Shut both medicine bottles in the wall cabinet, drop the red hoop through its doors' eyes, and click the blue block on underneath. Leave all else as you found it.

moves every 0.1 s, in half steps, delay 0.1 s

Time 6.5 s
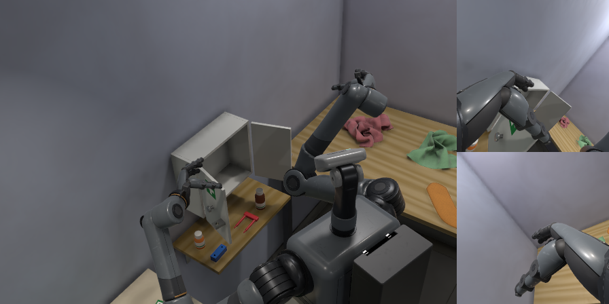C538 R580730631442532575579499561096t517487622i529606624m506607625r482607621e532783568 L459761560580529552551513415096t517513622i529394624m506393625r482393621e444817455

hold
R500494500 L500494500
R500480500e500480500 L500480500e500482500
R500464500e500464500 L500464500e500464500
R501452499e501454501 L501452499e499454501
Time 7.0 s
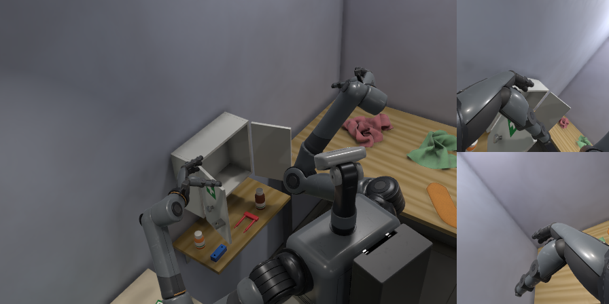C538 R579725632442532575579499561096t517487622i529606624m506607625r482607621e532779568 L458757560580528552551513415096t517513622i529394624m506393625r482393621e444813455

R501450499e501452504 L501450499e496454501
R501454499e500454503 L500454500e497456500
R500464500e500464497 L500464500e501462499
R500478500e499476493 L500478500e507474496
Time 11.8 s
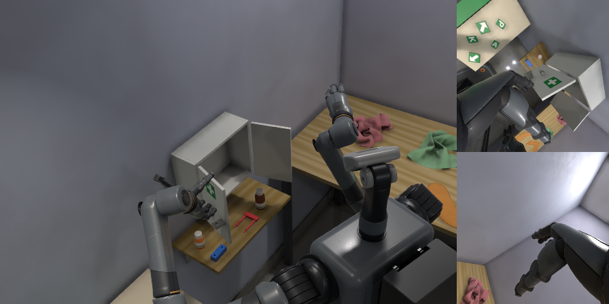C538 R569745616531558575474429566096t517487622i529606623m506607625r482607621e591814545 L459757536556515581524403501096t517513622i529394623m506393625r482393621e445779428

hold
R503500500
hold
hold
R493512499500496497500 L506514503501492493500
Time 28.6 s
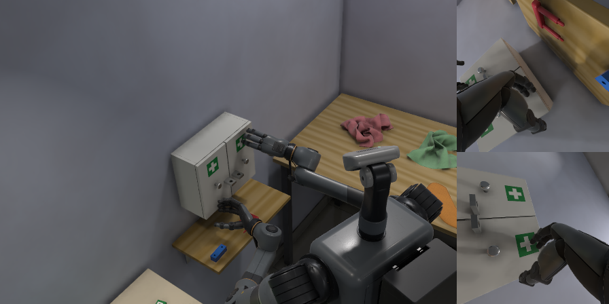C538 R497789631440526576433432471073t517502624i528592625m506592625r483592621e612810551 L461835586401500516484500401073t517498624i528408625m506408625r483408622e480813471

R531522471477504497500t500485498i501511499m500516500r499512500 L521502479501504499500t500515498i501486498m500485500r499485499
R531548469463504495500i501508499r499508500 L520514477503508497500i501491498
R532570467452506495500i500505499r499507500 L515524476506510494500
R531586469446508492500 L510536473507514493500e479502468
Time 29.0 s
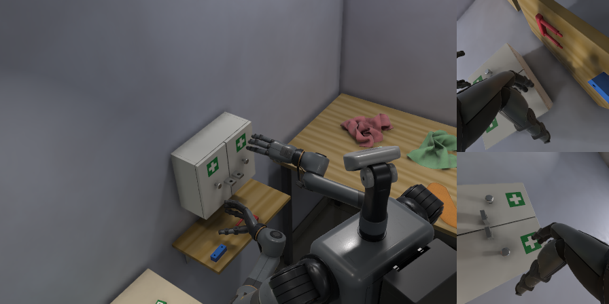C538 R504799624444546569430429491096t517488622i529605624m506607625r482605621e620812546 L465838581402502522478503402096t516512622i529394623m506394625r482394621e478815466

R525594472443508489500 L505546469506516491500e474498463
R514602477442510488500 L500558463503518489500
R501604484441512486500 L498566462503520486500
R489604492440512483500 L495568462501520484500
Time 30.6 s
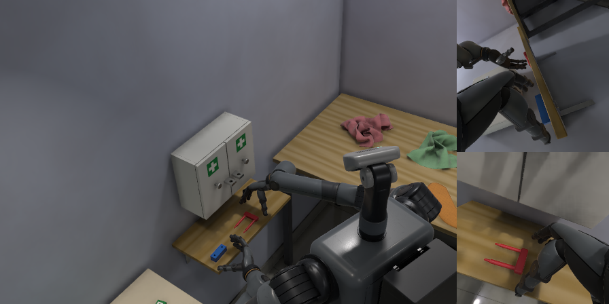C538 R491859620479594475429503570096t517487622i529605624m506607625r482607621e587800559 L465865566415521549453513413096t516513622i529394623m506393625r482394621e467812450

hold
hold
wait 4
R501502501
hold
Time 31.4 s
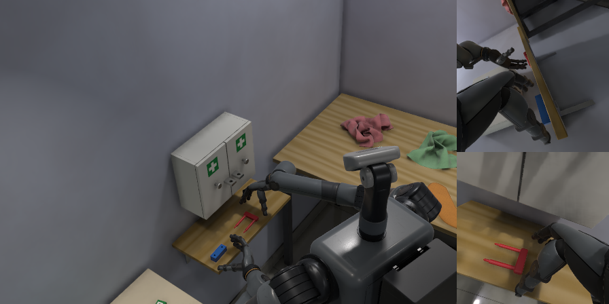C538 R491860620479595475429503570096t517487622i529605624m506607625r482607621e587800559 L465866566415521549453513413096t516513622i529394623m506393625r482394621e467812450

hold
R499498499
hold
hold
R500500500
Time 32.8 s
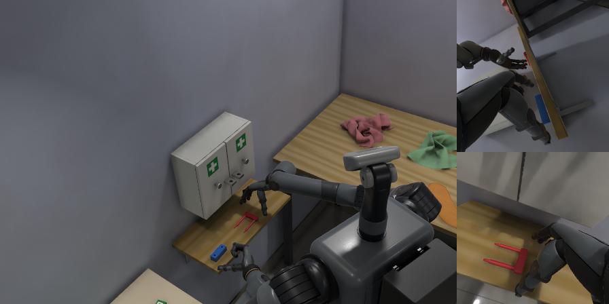C538 R491859620479595475429503570096t517487622i529605624m506607625r482607621e587800559 L465866566415521549453513413071t516513622i529395623m506456576r487460569e467812450

Lm500500499
Rm500495500r500499500
Ri500501500m500475497r502481501
Rm500449479r504448488
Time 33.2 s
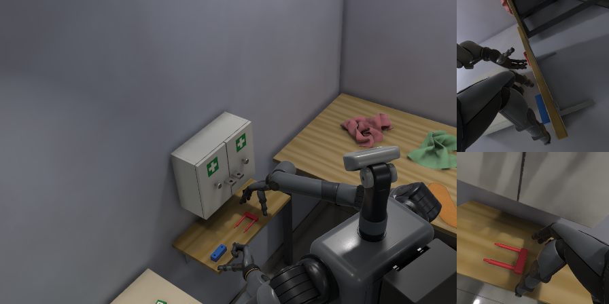C538 R491859620479595475429503570096t517487622i529605624m506599625r482603622e587800559 L465866566415521549453513413071t516513622i529395623m506456575r487460566e467812450

Rm500445456r505438463
Rm500464459r503456447
Rr501483458
hold
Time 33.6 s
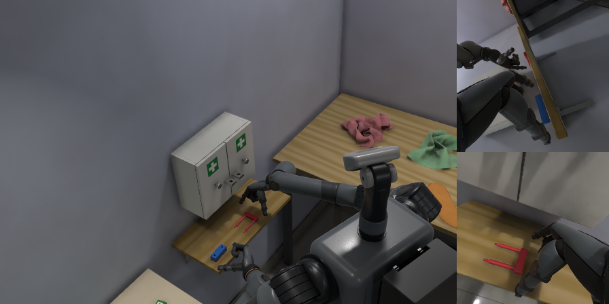C538 R491859620479595475429503570071t517487622i529605624m506544581r487540573e587800559 L465866566415521549453513413071t516513622i529395623m506456575r487460566e467812450

Rm500499494r500500494
Rm500500495
hold
hold
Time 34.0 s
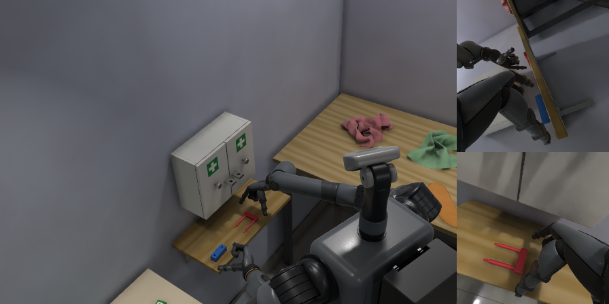C538 R491859620479595475429503570071t517487622i529605624m506544575r487540567e587800559 L465866566415521549453513413071t516513622i529395623m506456575r487460566e467812450

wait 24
R497512497499498499500t500503501i499494501 L489502506t501497501i500503502
R494524494t500505501 L477506511i499506502
R490528493 L472508517t500493502i499510503m500500498r500499498
R491528492501500499500t500503501 L472508517t500498501i500501501m500501500r500500501
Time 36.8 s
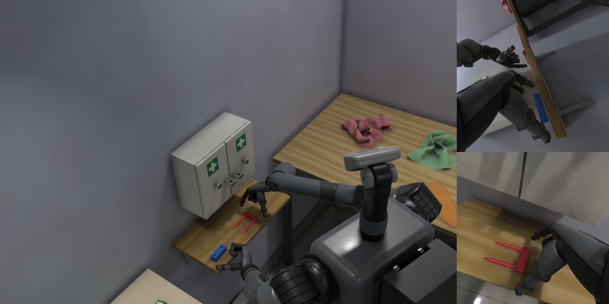C538 R490863620480595474428504570064t517491623i528600625m506544575r487540567e584800558 L462866568415521548453513413066t517511623i529399625m506456575r487460566e467811452

R496524493t500502501 L477504514r500500501
R497518494 L484502507m500500501
R497508497 L490500504
R499504499 L494500503
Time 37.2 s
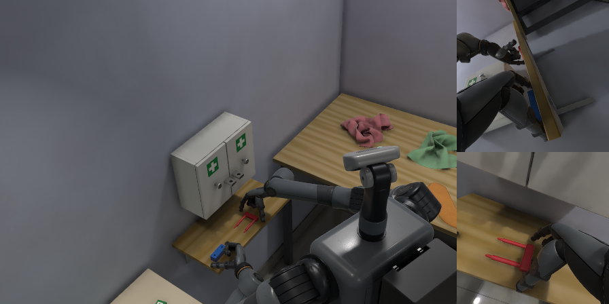C538 R489867618481595475428504570062t517493624i528599625m506544575r487540567e582801557 L457867570415521549453513413064t517509623i529399625m506456575r487460567e467810454

hold
hold
R501500499
hold
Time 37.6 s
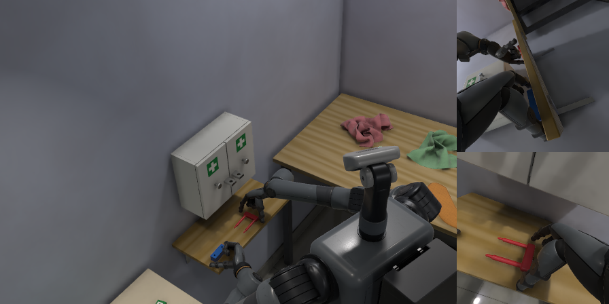C538 R489868618481595475428504570062t517493624i528599625m506544575r487540567e582801556 L457867571415521549453513413065t517509623i529399625m506456575r487460567e467810454

Rt500501500i500496500 Lt500495501i500503500
Rt500507500i499490500 Lt500490501i499508500
Rt500511500i499487500 Lt500487500i499511500
Rt500510499i499487500 Lt500490500i499511500
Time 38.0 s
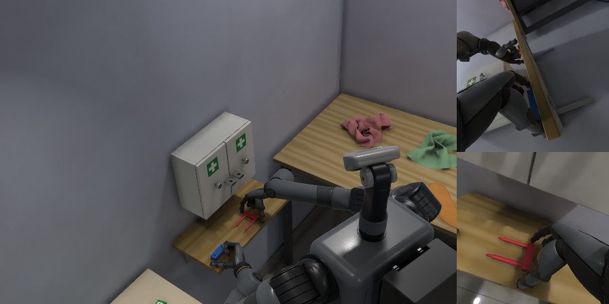C538 R489868618481595475428504570050t517500624i528590625m506544575r487540567e582801556 L457867571415521549453513413051t517500624i528407625m506456575r487460567e467810454

Rt500509499i499487500 Lt500491500i499511500
Rt500511500i500494500 Lt500490500i499511500
Rt500507501i499494500 Lt500487500i499511500m500500499r500500499
Rt501521499i498480497m500500497r500500497 Lt502472497i498524497m500500497r500500497
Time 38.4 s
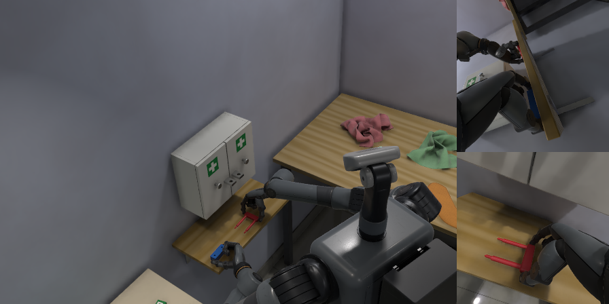C538 R489868618481595475428504570041t516506624i527584625m506544575r487540567e582801556 L457867571415521549453513413043t516494624i527413625m506456575r487460567e467810454

R499498501t503534495i497466492 Lt503461493i497536493
R500490500t504539493i497462490m500500497r500500497 Lt504462493i497537493m500500497r500500497
R501478499501496501500t505539492i497462489m500500497r500500497 Lt506461492i497538491m500500497r500500497
R506466494509486503500t507538492m500500497r500500497 Lm500500497r500500497
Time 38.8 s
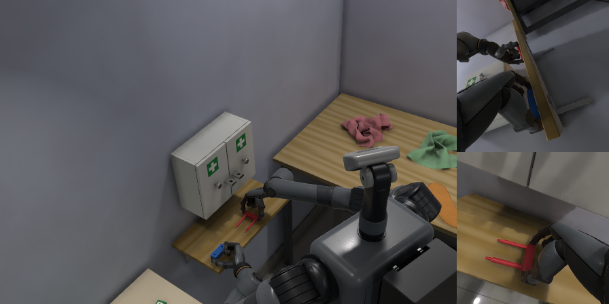C538 R489866618481595475428504569038t513508624i527582625m506544571r487540563e583801557 L457867571415521549453513413040t513492624i527413625m506456571r487460563e467810454

R508456491517474506500m500500497r500500497 Li497539491m500500497r500500497
R514444483527464510500m500500497r500500497e564504515
R518434476533456512500 Lt508462492m500500497r500500497
R518426473535454512500t508538493m500500497r500501497
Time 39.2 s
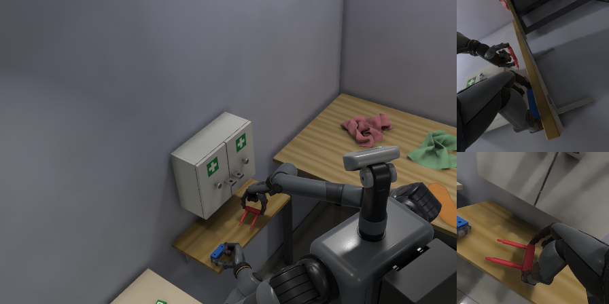C538 R492854615480597488413488548038t514508623i527582625m506544567r487540560e596802559 L457867571415521549453513413040t514492624i527413625m506456568r487460560e467810454

R514420474537456514500
R508414477540456514500 Lm500500497r500499499
R505410477541458512500m500501498r500501499 L500498500
R503408480543460514500 L501488501
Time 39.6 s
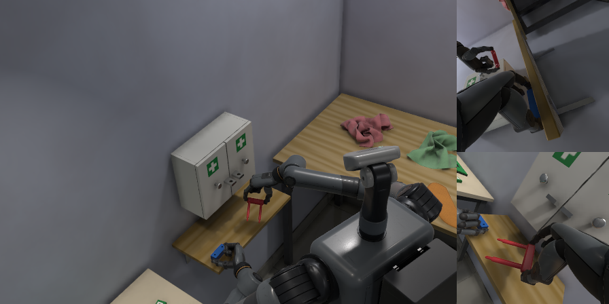C538 R494836611471595510405470511039t515508624i527582625m506544565r487541557e609799562 L457867571415521549453513413041t515492624i527413625m506456564r487459558e467810454

R501408482543460514500 L501476504m500499499r500499499
R496406482545462514500 L509468517
R490406485547466512500 L520460537501502501500
R484406490548468514500 L534452562e509498540
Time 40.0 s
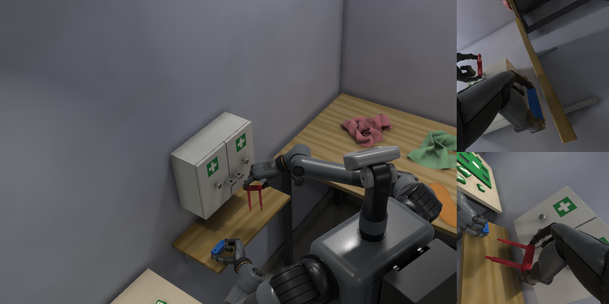C538 R492815607457585532410464473039t515508624i527582625m506545564r487542557e615792566 L459861575415520549453513413041t515492624i527413625m506455563r487458557e466810455

R479408493550468515500t508539492r500501499 L546448579501504499500
R476410496550470515500 L553446592
R472412497551474514500 L554444593500504500500
R470422499551478514500 L554442593t508462492r500499500
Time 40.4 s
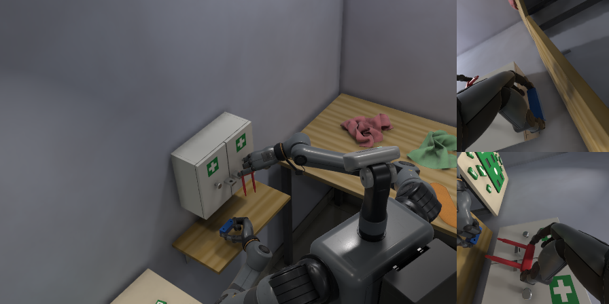C538 R487795607440564549423472442039t516508624i527582625m506545564r486543556e615786569 L470849593416520551451513414041t515492624i527413625m506455563r487458557e472810469

R470438502548480514500 L549444587499504499500
R470460507541484512500 L537448570
R472482512534490511500 L523454551
R476498513521494507500 L509466528
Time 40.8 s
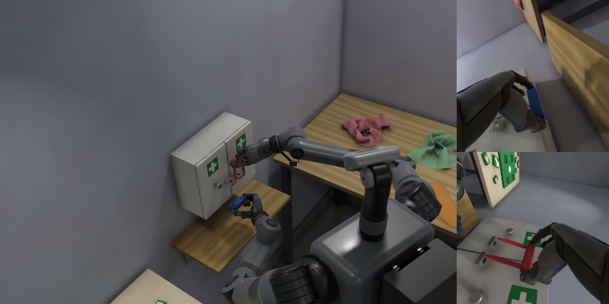C538 R480785609429541558433487427039t517508624i527582625m506545564r486543556e611783571 L479838609417521552449513415041t517492624i527413625m506455563r486457557e479807481

R482504510 L499474513
R490506507503500500500 L496482504
L497490500
R499500501
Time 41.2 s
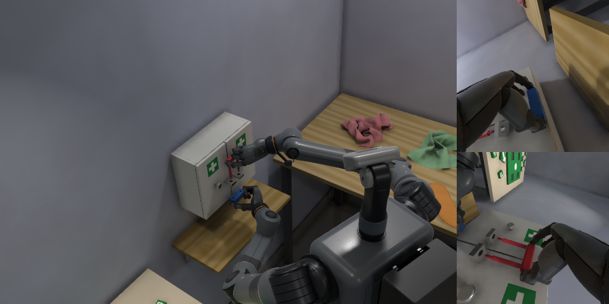C538 R477786611428538559434489426039t517508624i527582625m506545564r486543556e609783571 L478834611417521553449513415041t517492624i527413625m506455563r486457557e479806482

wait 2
L500500500
R501500499 L500500500499500501500
R501506496501500501500
R501514496
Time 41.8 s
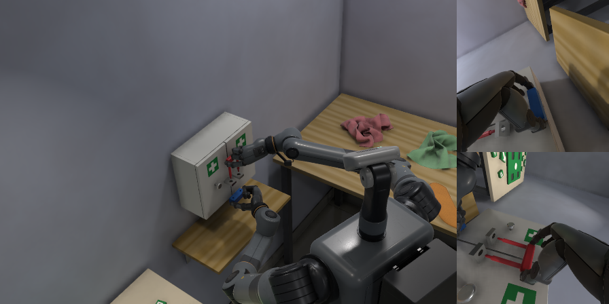C538 R477786611428537559434489426039t517508624i527582625m506545564r486543556e609784571 L478834611417521552449512415041t517492624i527413625m506455563r486457557e479806482

R500520494
R500522497
R500524500
R500526500
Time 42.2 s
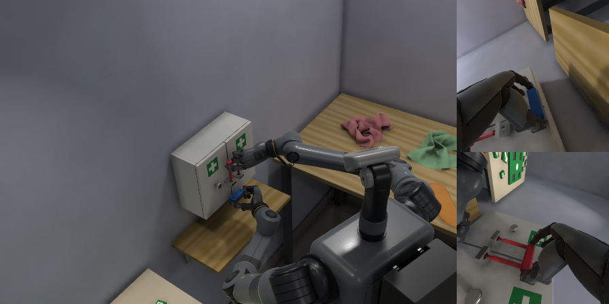C538 R477790610428537559434489426039t517508624i527582625m506545564r486543556e609786570 L478834611417521552449512415041t517492624i527413625m506455563r486457557e479806482

R501530499
R501534499
R500544500
R499548499
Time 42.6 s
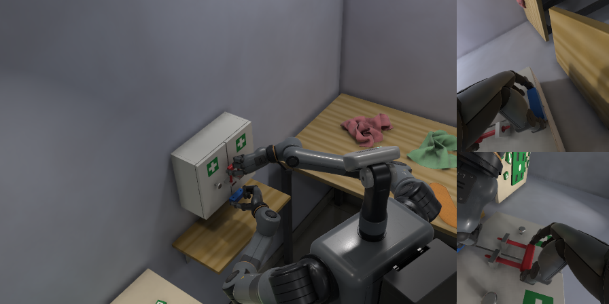C538 R477797610428537559434489426039t517508624i527582625m506545564r486543556e610788569 L478834611417521552449512415041t517492624i527413625m506455563r486457557e479806482

R500544500
R500536500
R500522500
R501510499
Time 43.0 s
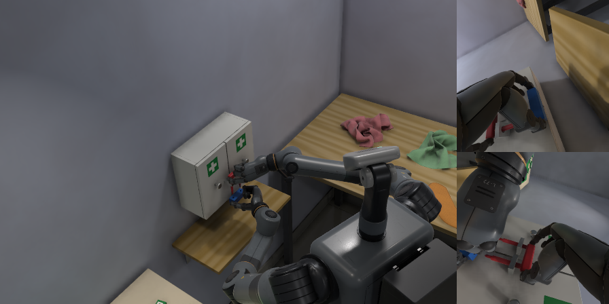C538 R477806610428537559434489426039t517508624i527582625m506545564r486543556e609791567 L478834611417521552449512415041t517492624i527413625m506455563r486457557e479806482

hold
hold
hold
L500488497501502499500e489494497
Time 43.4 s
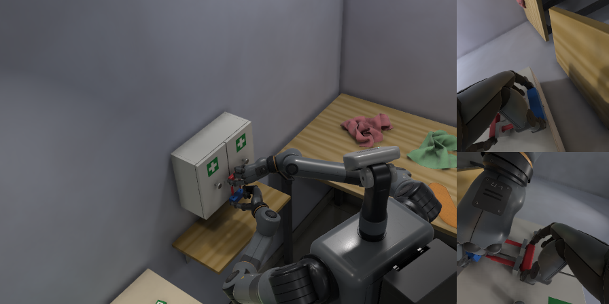C538 R477807610428537559434489426039t517508624i527582625m506545564r486543556e610791567 L478834611417521552449512415041t517492624i527413625m506455563r486457557e479806482

L500480497501504499500t505461492
L499480499
L499484499
L500482500
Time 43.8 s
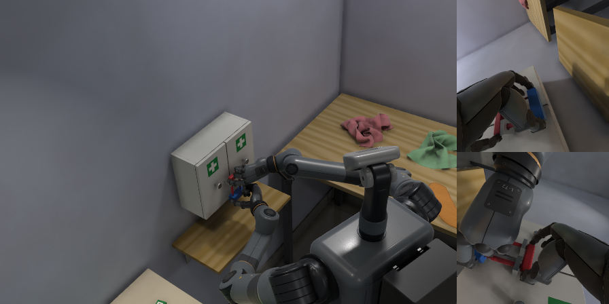C538 R477806610428537559434489426039t517508624i527582625m506545564r486543556e610791567 L478830610419521554448513416041t516492624i527413625m506455563r486457557e477805481

L500480500
hold
hold
L500498500
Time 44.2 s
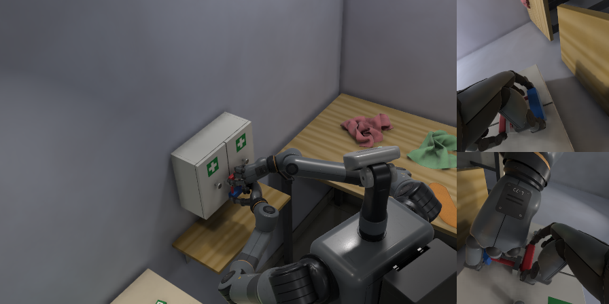C538 R477806610428537559434489426039t517508624i527582625m506545564r486543556e610791567 L478828610418521554448513416041t517492624i527413625m506455563r486457557e476805481

L500498500
hold
R500506500 L499492499
R501512501 L499484499
R503518503 L497482497
R504524504 L497480497
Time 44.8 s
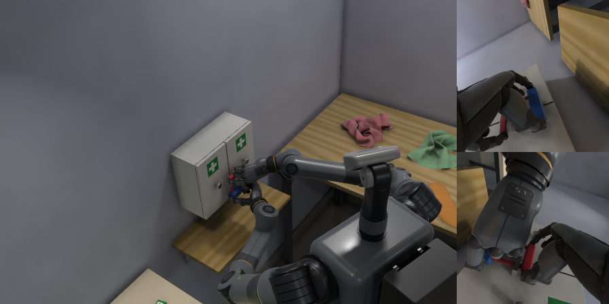C538 R477806610428536559434489426039t515508624i527582625m506545564r486543556e609791567 L478827610419521554447513416041t519492624i527413625m506455563r486457557e476805481

R507528504t510538493 L497480497
R509530506t505538492 L496478499t501461492i497539492
hold
R506526506 L497482500
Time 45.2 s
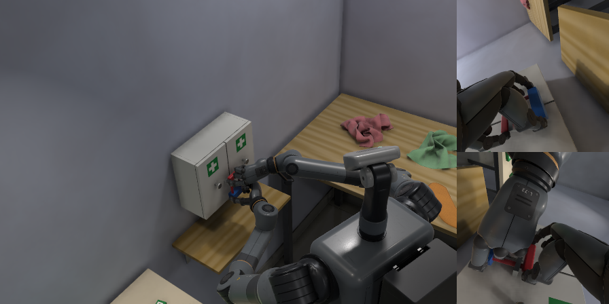C538 R477807610427535559434488426037t510510623i527584625m506545564r486543556e609792567 L478826610419522554447512416041t519491624i527412625m506455563r486457557e475805480

R503512503 L501492501
R503502500 L501500504
R501494499 L501506504
R499488499 L503510503
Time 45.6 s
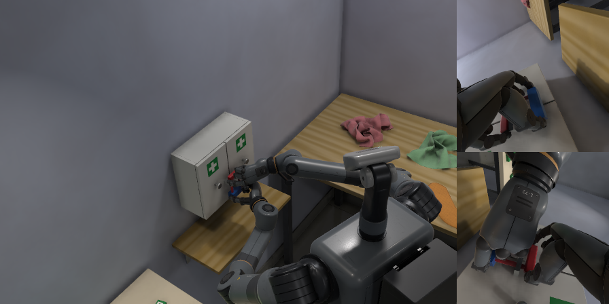C538 R477807610428537559434489426038t510510623i527583625m506545564r486543556e610791567 L478826610418521554448513416041t518491624i527412625m506455563r486457557e476805481

Rt508537493 L503510500
R497490497
hold
hold
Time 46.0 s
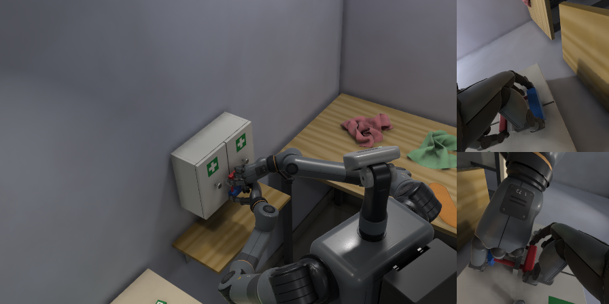C538 R477807610428537559434490426039t511508623i527582625m506545564r486543556e609791567 L478826611418520554448514416040t515491624i527412625m506455563r486457557e476805481

R499498499t504529496i498472494 Lt505471496i497530496
R500506500t501510500i499490499 Lt502490500i499510500
Rt500499500i500501500 Lt500501500i500499500
Rt501499500i500501500 Lt499501500i500499500
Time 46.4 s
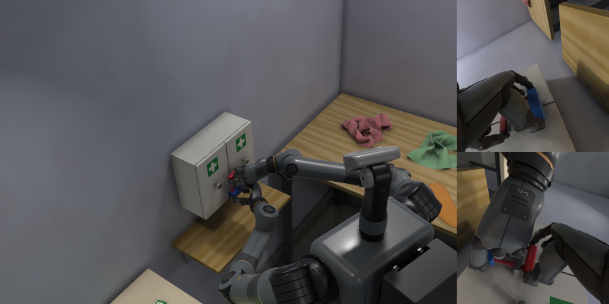C538 R477807610428537559434489426041t511507623i527583625m506545564r486543556e609791567 L478827611418521554448514416043t515493624i527411625m506455563r486457557e476805481

Rt500499500i500502500 Lt499501500i500498500
R503500497t500498500i500502500 L501502499t500501500i500498500
R513496490t501495500i500505500m500500502r500499502 L511500491t501506500i501494500m500500502r500501501
R524492481t503491500i501510500m500499505r500499505 L524502481t501513500i501489500m500501506r500501505
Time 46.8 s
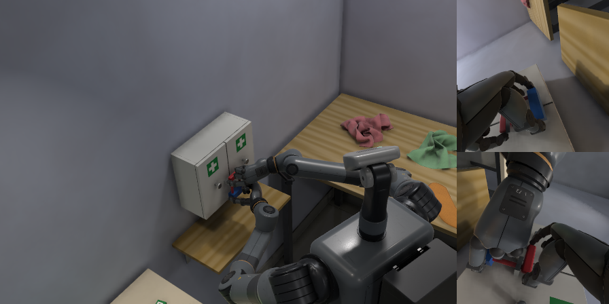C538 R478807609428537559434489426045t511504623i527586625m506545564r486543556e611791567 L479828610419521554448513416047t515495624i528408625m506455564r486457557e476805481

R541486473t504489500i501513500m500500506r500499506 L537504469t501514499i501489499m500502507r500503507
R556480468t504492500m500500506r500499505 L546506459t501509499i500494499m500501507r500502507
R565476471m500500506r500499505 L549510450i500501500m500500506r500501505e498518470
R563474475r500499504 L543514447t501501500
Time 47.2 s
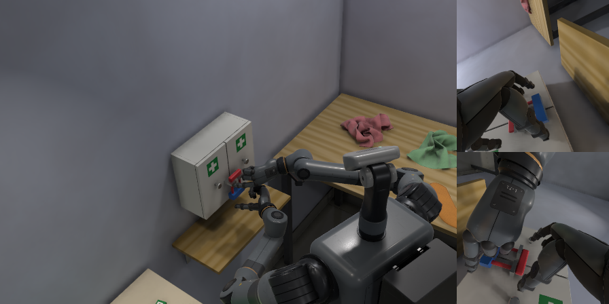C538 R489803603428537559434490426062t516493623i528599625m506544572r487541563e623791565 L488829601419521554447513416064t516509623i528400625m506457572r487460565e477809475

R552478481r500499503 L534512457i500499500r500500502
R535486487m500500501 L522510469
R517494494m500500501r500500501 L510504484500500500500
Rt501500500
